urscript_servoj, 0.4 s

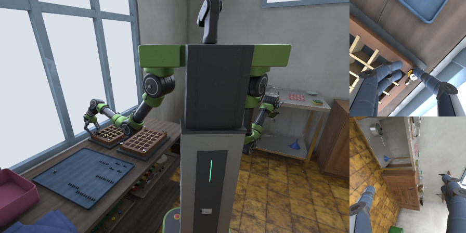R joints 48 2 131 0 -99 0, 432 -610 223, 65 -71 -28, 19 -21 96, 126, tips 0 -75 146, 12 74 147, -12 74 147. L joints 54 33 76 -24 -77 -143, 412 753 78, 0 0 -100, -5 100 0, 21, tips 0 20 145, 12 -18 146, -12 -19 146. Torso joints 538. Base. Camera -767 154 721, 92 -1 -40, -1 -100 -1
servoj([0.8362, 0.0418, 2.2862, 0.0030, -1.7359, 0.0002]) # right
rq_move(0) # right
set_thumb([0.000, -0.075, 0.146]) # right
set_index([0.012, 0.074, 0.147]) # right
set_middle([-0.012, 0.074, 0.147]) # right
servoj([0.9465, 0.5725, 1.3298, -0.4209, -1.3416, -2.4885]) # left
rq_move(213) # left
set_thumb([0.000, 0.020, 0.145]) # left
set_index([0.012, -0.018, 0.146]) # left
set_middle([-0.012, -0.019, 0.146]) # left
set_torso([0.538])
set_base([0.000, 0.000, 0.0000])

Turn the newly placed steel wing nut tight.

servoj([0.8385, 0.0418, 2.2868, 0.0049, -1.7365, -0.0011]) # right
servoj([0.9478, 0.5708, 1.3340, -0.4214, -1.3427, -2.4897]) # left
rq_move(178) # left
set_thumb([0.000, 0.036, 0.148]) # left
set_base([0.000, 0.000, 0.0009])
